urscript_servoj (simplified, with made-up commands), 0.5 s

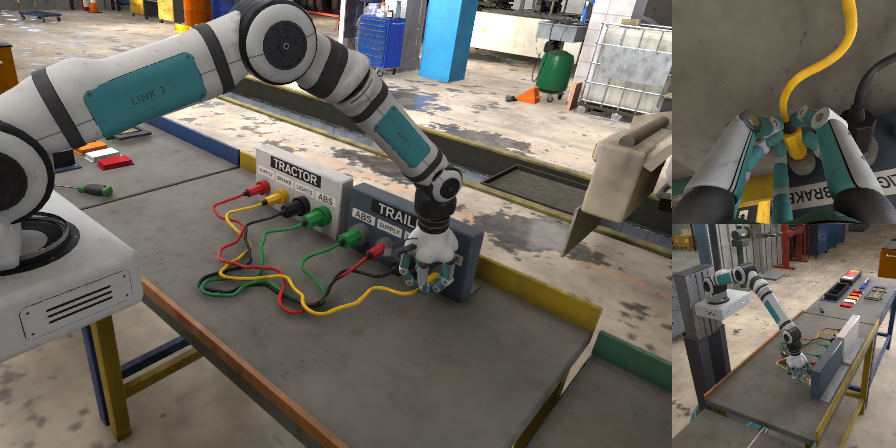R joints 19 62 69 4 40 -39, 720 -216 916, 14 0 -99, 95 29 14, 25, tips 0 -13 145, 21 -4 147, 18 24 145, -15 11 146, -7 -4 142. Torso joints 809. Base. Camera -80 -625 1493, 68 57 -46, 67 -74 7
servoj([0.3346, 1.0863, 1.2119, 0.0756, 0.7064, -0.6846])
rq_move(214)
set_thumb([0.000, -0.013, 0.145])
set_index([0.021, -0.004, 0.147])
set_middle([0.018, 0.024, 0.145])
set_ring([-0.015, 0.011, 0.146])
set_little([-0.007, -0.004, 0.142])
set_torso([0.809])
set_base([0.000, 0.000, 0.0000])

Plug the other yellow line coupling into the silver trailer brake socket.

servoj([0.3255, 1.1443, 1.0929, 0.0699, 0.7627, -0.6696])
rq_move(240)
set_thumb([0.000, 0.013, 0.125])
set_index([-0.020, 0.007, 0.114])
set_middle([-0.004, -0.006, 0.121])
set_ring([0.013, -0.017, 0.113])
set_little([0.021, 0.007, 0.116])
set_base([0.000, 0.000, -0.0002])
